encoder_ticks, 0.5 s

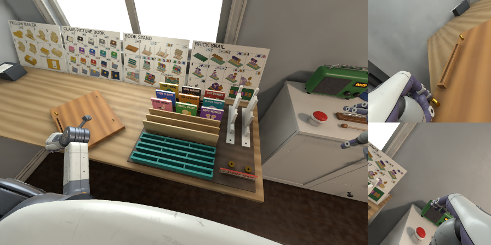R joints -28 64 30 130 36 -43 37, 500 -404 289, 53 0 -85, 85 0 53, 96, tips 15 -12 123, 21 106 124, 4 106 125, -13 107 122, -28 104 102. L joints -7 14 35 101 -34 -77 64, 315 646 28, -3 31 -95, 8 -95 -31, 0, tips 21 -44 80, 14 -67 128, 6 -44 74, -10 -40 66, -22 -39 59. Torso joints 718. Base. Head 14 53. Camera 120 20 661, 59 14 -80, 24 -97 0
1726,2776,2392,3530,2459,1561,2472,96,15,-12,123,21,106,124,4,106,125,-13,107,122,-28,104,102,1968,2204,2445,3195,1663,1175,2781,0,21,-44,80,14,-67,128,6,-44,74,-10,-40,66,-22,-39,59,718,0,0,2048,2207,2649

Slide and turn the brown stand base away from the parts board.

1728,2779,2388,3525,2461,1564,2472,96,15,-12,123,21,106,124,4,106,125,-13,107,122,-28,104,102,1953,2188,2372,3243,1658,1154,2786,0,21,-44,80,19,-40,122,7,-43,75,-10,-40,66,-22,-39,59,717,0,0,2048,2206,2649
